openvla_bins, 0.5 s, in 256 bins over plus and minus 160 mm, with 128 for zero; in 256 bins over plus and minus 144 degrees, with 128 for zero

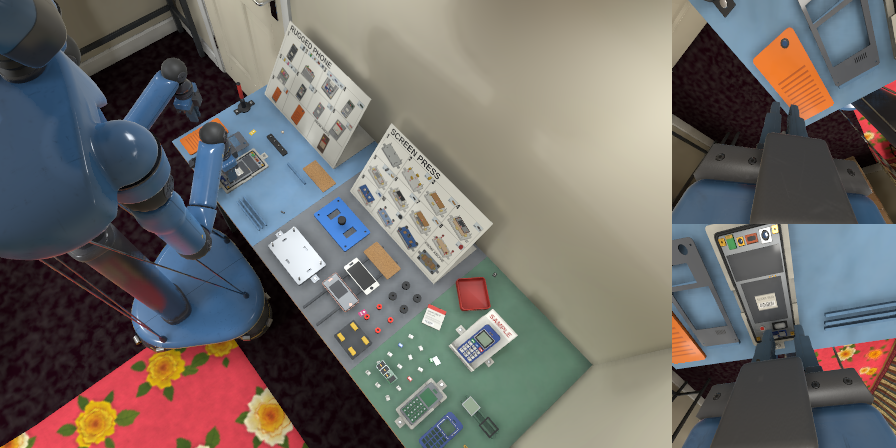R -357 -170 1539, 0 40 92, 62 72 -31, 30. L -492 -376 1600, 0 40 92, -15 91 -39, 13. Base. Camera 1407, 0 -40 -92

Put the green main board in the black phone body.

177 178 88 128 130 132 97 128 128 128 128 128 128 36 128 128 128
